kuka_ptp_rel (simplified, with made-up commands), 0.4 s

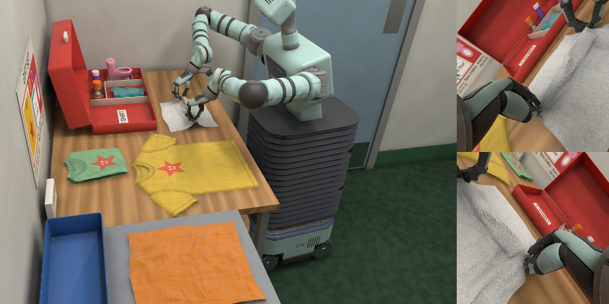R joints 99 81 -87 135 71 -76 105, 497 -190 820, 0 0 -100, 99 12 0, 0, tips 14 35 102, 18 48 104, 4 48 104. L joints 108 47 -87 121 78 -88 118, 498 8 821, 0 0 -100, -96 27 0, 0, tips 14 -36 102, 17 -48 104, 3 -48 104. Torso joints 120. Base. Camera 985 1469 1671, -34 -77 -55, -93 36 7

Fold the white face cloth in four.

R: PTP_REL {A1 7.60, A2 2.61, A3 1.67, A4 -1.58, A5 11.57, A6 -1.15, A7 -5.60}
R: GRIP(0.0)
L: PTP_REL {A1 4.87, A2 1.63, A3 3.31, A4 -3.34, A5 8.27, A6 0.57, A7 -6.37}
L: SET_thumb({thumb_x -0.1, thumb_y -1.5, thumb_z -0.6})
SET_torso({t1 2.3})
